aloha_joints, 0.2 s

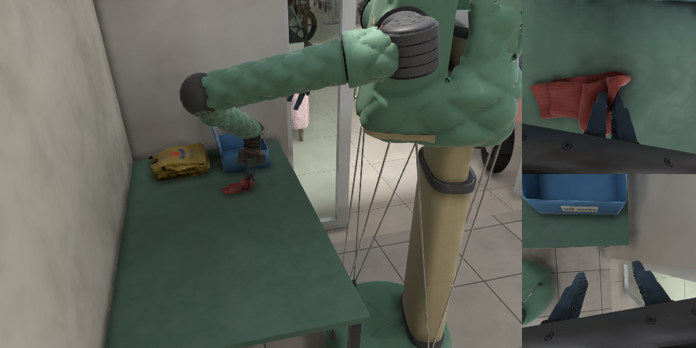R joints -35 33 30 142 38 -90 -21, 398 -511 223, 38 -7 -92, 44 -87 24, 60. L joints 81 0 -127 97 65 -58 27, 565 -183 32, 14 1 -99, -98 -13 -14, 8. Torso joints 873. Base. Camera 303 1301 923, 12 -86 -50, -99 -10 -7
[1.414, 0.007, -2.218, 1.697, 1.128, -1.014, 0.478, 0.07, -0.604, 0.567, 0.518, 2.472, 0.662, -1.579, -0.359, 0.55, 0.873, 0.000, 0.000, 0.000]

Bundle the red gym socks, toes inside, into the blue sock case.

[1.419, 0.028, -2.194, 1.694, 1.196, -1.001, 0.423, 0.05, -0.604, 0.567, 0.518, 2.472, 0.662, -1.579, -0.359, 0.55, 0.873, 0.000, 0.000, 0.000]
